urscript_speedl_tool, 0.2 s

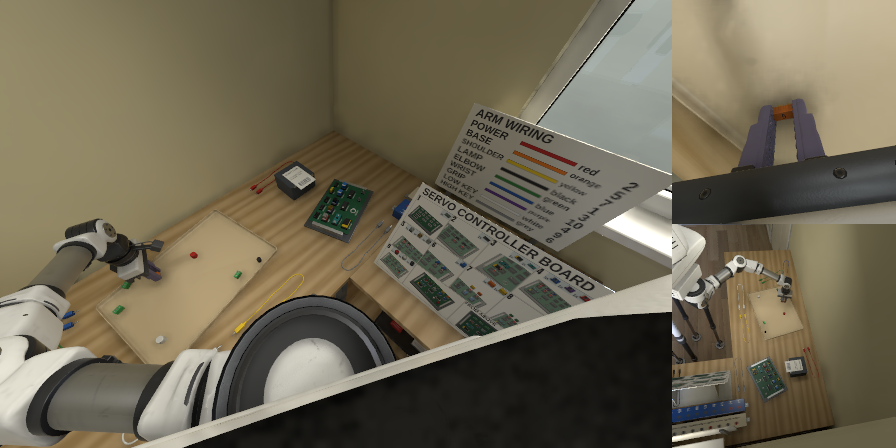R -564 663 274, 0 100 -1, 52 0 -86, 18. Base. Head -15 55. Camera 688, 0 82 57, 100 0 0

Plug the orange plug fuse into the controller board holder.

speedl(in_tool([0.000, 0.000, -0.025, 0.00, 0.00, 0.00]), a=5)
rq_move(255)
set_base([0.000, 0.000, 0.00])
set_head([0.00, 0.00])
